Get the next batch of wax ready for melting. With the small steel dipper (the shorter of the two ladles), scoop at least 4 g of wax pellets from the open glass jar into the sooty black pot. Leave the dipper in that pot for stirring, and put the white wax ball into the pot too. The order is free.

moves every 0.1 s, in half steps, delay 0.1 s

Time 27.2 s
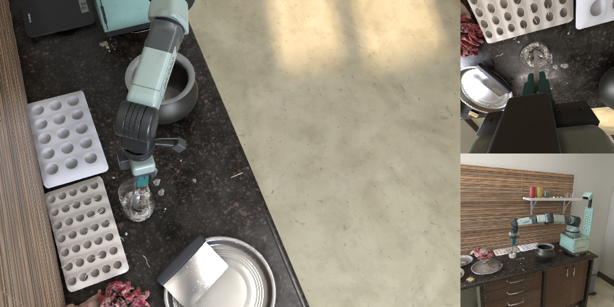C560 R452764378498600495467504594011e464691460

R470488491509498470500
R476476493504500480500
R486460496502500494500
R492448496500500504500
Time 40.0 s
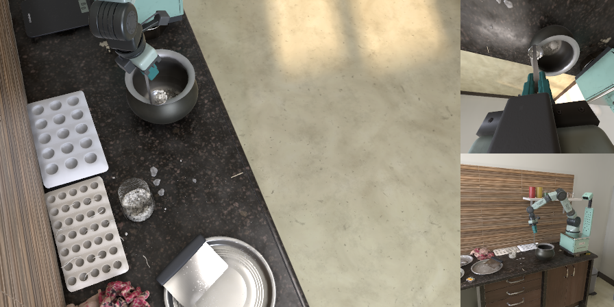C560 R458731442516596522424498565011e456631498

R496504586494500520500
R513506570489500528500
R529510555487500538500
R543516537485500550500
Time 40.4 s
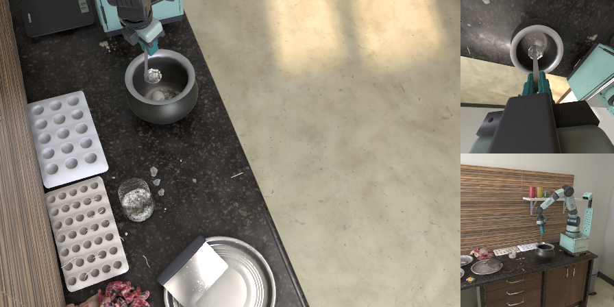C560 R459732456501599517425490566011e458625513

R553522525481500558500
R560526521479500560500
R562530519479500560500e637574555
R560536519479500562500
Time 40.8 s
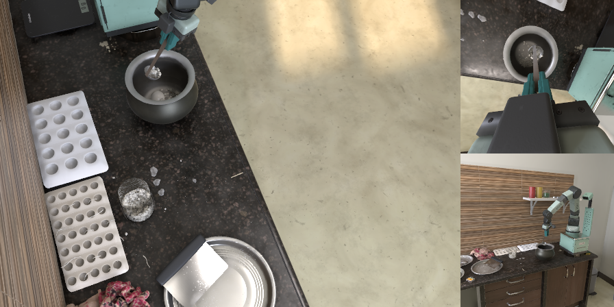C560 R470737462461592503434469568011e482635524

R558540519479500562500
R554544519479500560500
R550546519481500558500
R542548515481500558500
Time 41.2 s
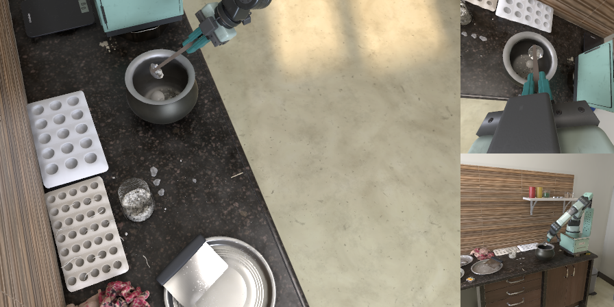C560 R483747466422562489453454575011e507661534

R536548513479500558500
R528546511481500556500
R522544508481500556500
R514542504481500556500
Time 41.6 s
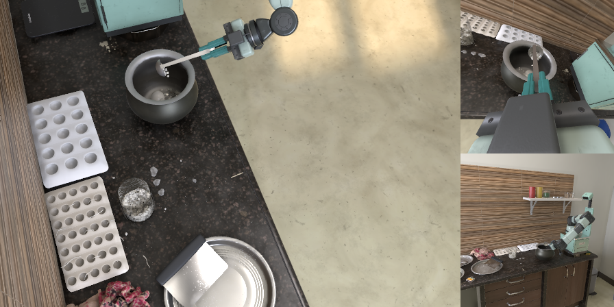C560 R489755468405528484471450582011e518693537

R510540502483500552500
R506536502485500544500
R502526502489500534500
R500514500494500520500
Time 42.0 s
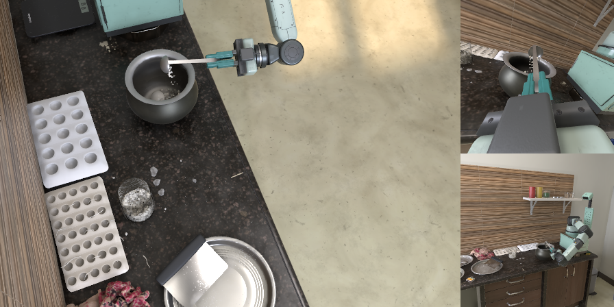C560 R491763469402492482488454588011e519718535

hold
hold
hold
R494494498512502488500
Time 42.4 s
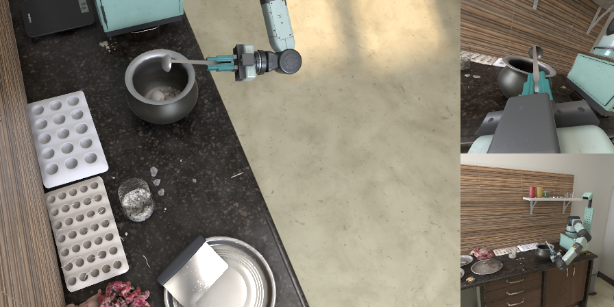C560 R491764469402486482490455589011e518720534

R488486496525502477500
R482478492535504465500
R478474490541504459500
R476470487547502455500
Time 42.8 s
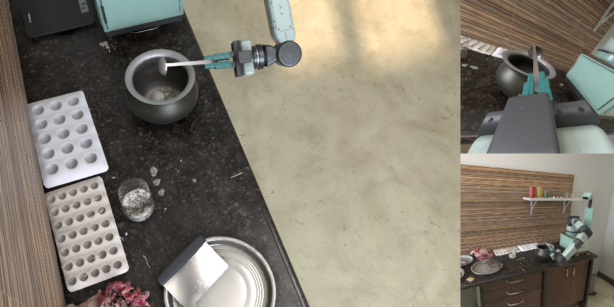C560 R488760468402512485480439576011e519701533

R478468488551498453500
R482468488551494455500
R482468486553490457500
R480470484551488459500
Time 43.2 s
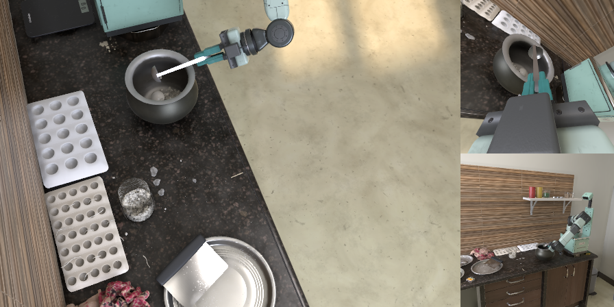C560 R483754465412548493455425548011e511672525

R478472482551486459500
R474476483551480459500
R472482485549476459500
R470488485545470459500
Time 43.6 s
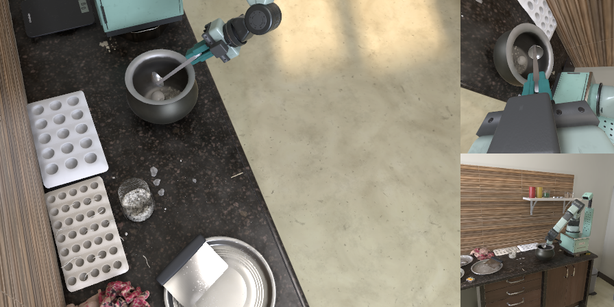C560 R479749462428570503431429517011e495651514

R470494487543468461500
R468500487541466459500
R466506485537464457500
R462514481533462453500
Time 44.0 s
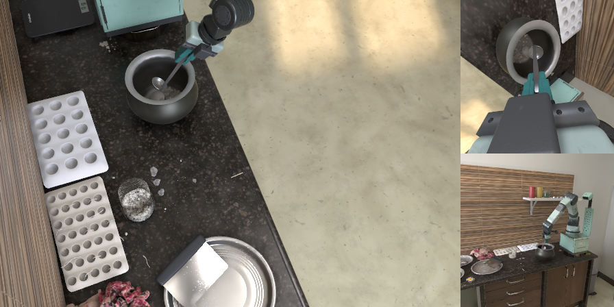C560 R472749458453587514413458475011e478640504

R464524481527462453500
R470536479521466456500
R476540477519472464500
R486528486510484480500
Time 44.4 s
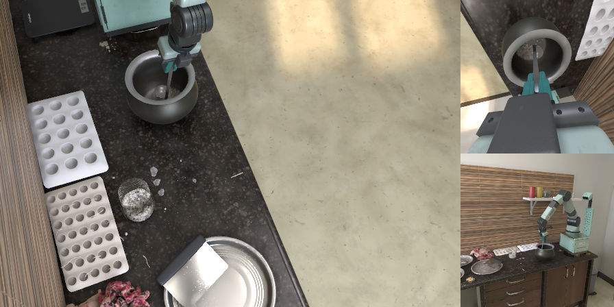C560 R466754455476595520414488451011e463638493

R494510494504494492500
R500500500500498498500
hold
hold
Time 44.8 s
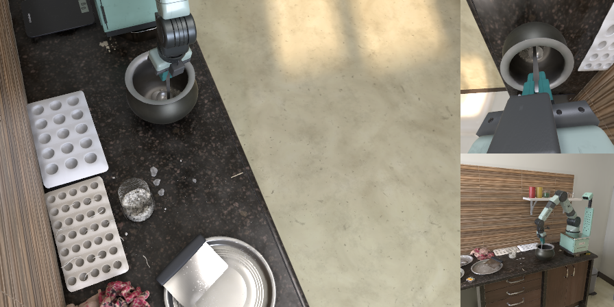C560 R465757453481596522416495446011e461638491

hold
hold
R500502500
R504512494506498500500
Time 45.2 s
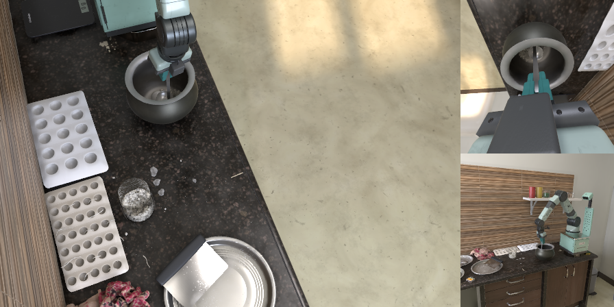C560 R465757453481596522416495446011e461638491

R508524488510498502500
R510532486512498502500
R510534486512496500500
R506532488508496500500
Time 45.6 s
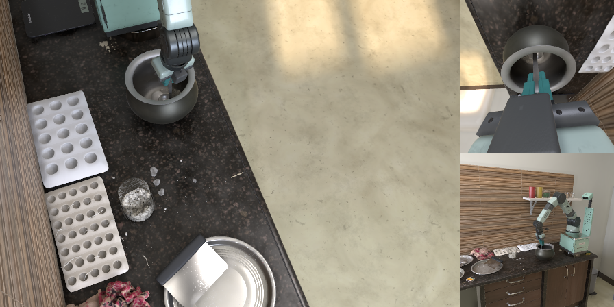C560 R467763451479593529417499444011e464646484

R504526494504498500500
R502520496502500500500
R500514498
hold
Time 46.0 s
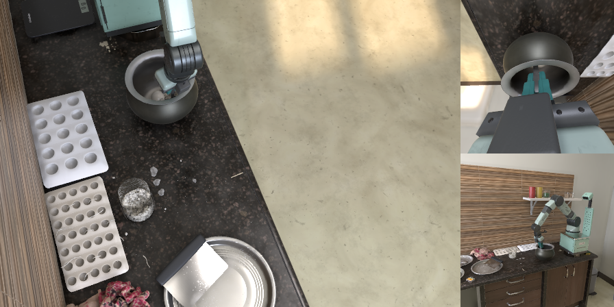C560 R467767450479592531417500443011e465650481

hold
hold
R500500500500500500512
hold
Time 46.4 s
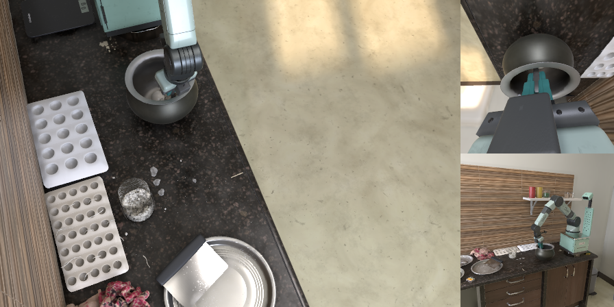C560 R467768450479593531417500443011e465650481

hold
hold
hold
hold
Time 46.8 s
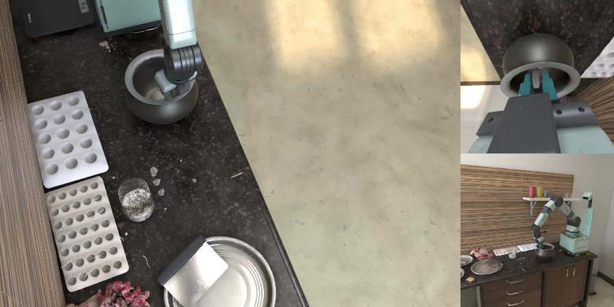C560 R467768450479593531417500444023e465650480

R500490502
R498478504e502486514
R498464504
R498452504
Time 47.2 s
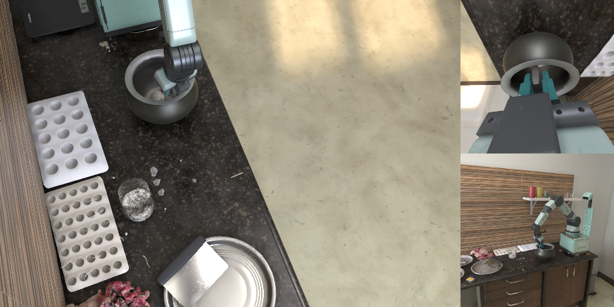C560 R467764450479593531418500443023e465647483

R498436502
R500428500
R504422496
R506422492
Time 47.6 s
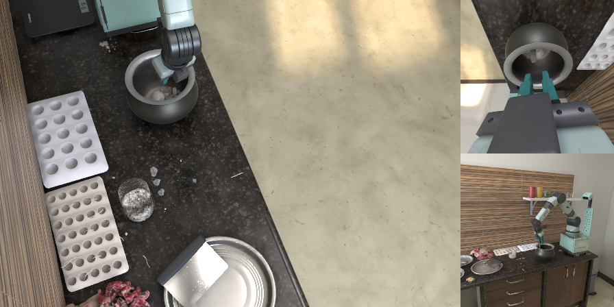C560 R467749450479593531418500443023e461640489

R504432490
R504448492
R502472496
hold
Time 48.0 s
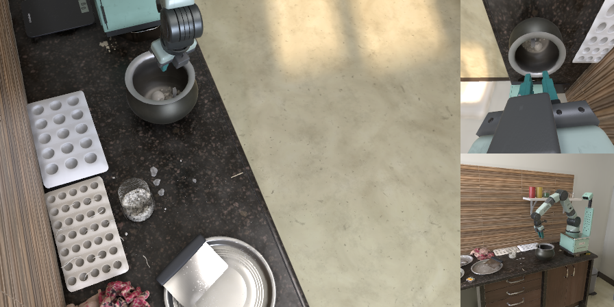C560 R468738449479593531417500443023e459636493

R500500500
R500500500
hold
hold
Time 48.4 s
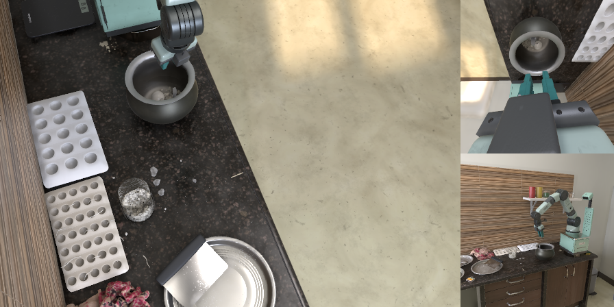C560 R468738449479593531417500444023e459636493

hold
hold
hold
hold
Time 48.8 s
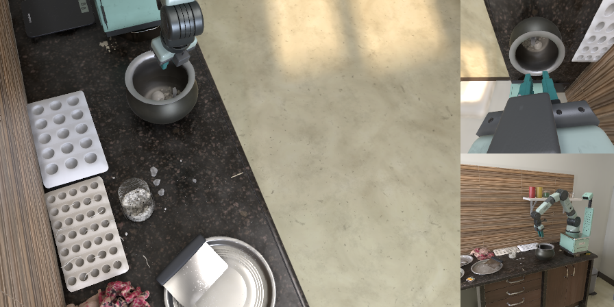C560 R468738449479593531417500444023e459636493

done
